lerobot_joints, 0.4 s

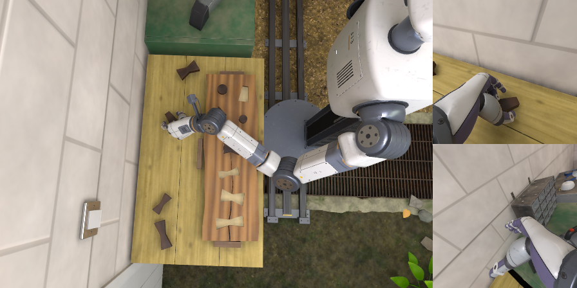R joints 56 46 -28 138 21 -110 126, 538 -251 1280, 82 36 -45, 40 -92 1, 96, tips 15 -12 123, 21 106 124, 4 106 125, -13 107 122, -28 104 102. L joints 27 15 -34 90 -1 -60 89, 667 91 898, 39 -50 -77, -79 -61 0, 32, tips 15 -14 125, 15 -79 125, 7 -43 74, -10 -40 66, -21 -39 60. Torso joints 764. Base. Camera 492 375 1974, 0 -17 -98, -100 -3 1
{"right_j1.pos": 56.2, "right_j2.pos": 46.4, "right_j3.pos": -28.5, "right_j4.pos": 137.9, "right_j5.pos": 21.3, "right_j6.pos": -110.4, "right_j7.pos": 126.3, "right_grip.pos": 100, "right_thumb_x.pos": 15.0, "right_thumb_y.pos": -12.0, "right_thumb_z.pos": 123.1, "right_index_x.pos": 21.1, "right_index_y.pos": 105.7, "right_index_z.pos": 124.2, "right_middle_x.pos": 4.0, "right_middle_y.pos": 106.3, "right_middle_z.pos": 125.3, "right_ring_x.pos": -12.5, "right_ring_y.pos": 106.7, "right_ring_z.pos": 121.6, "right_little_x.pos": -28.1, "right_little_y.pos": 104.4, "right_little_z.pos": 102.2, "left_j1.pos": 27.0, "left_j2.pos": 14.7, "left_j3.pos": -33.7, "left_j4.pos": 90.0, "left_j5.pos": -1.2, "left_j6.pos": -60.3, "left_j7.pos": 89.1, "left_grip.pos": 33, "left_thumb_x.pos": 15.1, "left_thumb_y.pos": -14.4, "left_thumb_z.pos": 124.5, "left_index_x.pos": 14.9, "left_index_y.pos": -79.1, "left_index_z.pos": 125.3, "left_middle_x.pos": 6.7, "left_middle_y.pos": -43.2, "left_middle_z.pos": 73.8, "left_ring_x.pos": -9.6, "left_ring_y.pos": -40.0, "left_ring_z.pos": 66.1, "left_little_x.pos": -21.3, "left_little_y.pos": -38.7, "left_little_z.pos": 59.6, "t1.pos": 763.5, "forward.pos": 0.0, "left.pos": 0.0, "turn_left.pos": 0.0}

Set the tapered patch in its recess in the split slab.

{"right_j1.pos": 56.2, "right_j2.pos": 46.4, "right_j3.pos": -28.5, "right_j4.pos": 137.9, "right_j5.pos": 21.3, "right_j6.pos": -110.3, "right_j7.pos": 126.3, "right_grip.pos": 100, "right_thumb_x.pos": 14.9, "right_thumb_y.pos": -12.0, "right_thumb_z.pos": 123.1, "right_index_x.pos": 21.1, "right_index_y.pos": 105.6, "right_index_z.pos": 124.3, "right_middle_x.pos": 3.9, "right_middle_y.pos": 106.3, "right_middle_z.pos": 125.3, "right_ring_x.pos": -12.6, "right_ring_y.pos": 106.7, "right_ring_z.pos": 121.6, "right_little_x.pos": -28.1, "right_little_y.pos": 104.3, "right_little_z.pos": 102.2, "left_j1.pos": 26.1, "left_j2.pos": 14.2, "left_j3.pos": -33.8, "left_j4.pos": 88.0, "left_j5.pos": -2.0, "left_j6.pos": -58.3, "left_j7.pos": 89.5, "left_grip.pos": 23, "left_thumb_x.pos": 15.0, "left_thumb_y.pos": -19.8, "left_thumb_z.pos": 124.5, "left_index_x.pos": 14.9, "left_index_y.pos": -70.4, "left_index_z.pos": 125.3, "left_middle_x.pos": 6.7, "left_middle_y.pos": -43.2, "left_middle_z.pos": 73.9, "left_ring_x.pos": -9.7, "left_ring_y.pos": -40.0, "left_ring_z.pos": 65.9, "left_little_x.pos": -21.1, "left_little_y.pos": -38.7, "left_little_z.pos": 59.7, "t1.pos": 763.5, "forward.pos": 0.0, "left.pos": -0.1, "turn_left.pos": 0.0}
